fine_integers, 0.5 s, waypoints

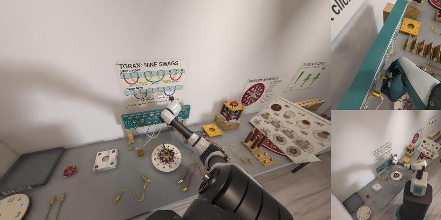R 475 -520 158, 59 21 -78, -39 -77 -50, 2, tips 17 34 106, 18 57 108, 6 45 63, -10 43 56, -22 42 51. Base. Head -45 35. Camera 56 -68 717, 58 -58 -58, -71 -71 0
47532,-51967,15793,-25301,7728,-7464,161,1723,3432,10588,1839,5680,10831,634,4506,6274,-1017,4285,5608,-2175,4171,5127,0,0,0,-7843,6101

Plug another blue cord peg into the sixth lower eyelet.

46536,-51421,15800,-25305,7732,-7447,0,1824,3732,10489,1939,5180,10531,634,4547,6334,-1065,4228,5648,-2202,4170,5165,3,9,0,-7840,6102
